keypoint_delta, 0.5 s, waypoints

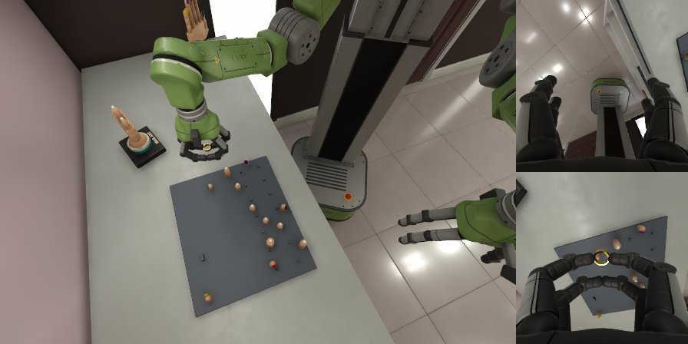R -135 508 334, 0 100 -3, 100 0 10, 16, tips 18 -16 131, 18 16 130, -18 6 129, -18 -6 129. L 360 471 107, 0 100 0, -97 0 24, 126, tips 18 74 147, 18 -74 147, -18 -74 147, -18 74 147. Base. Camera 638, -1 87 48, 100 1 0

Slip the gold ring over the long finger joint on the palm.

R329427558515501506485501505t500504497i500494497m500496498r500504498 L500500500500500500500500500 B500500500
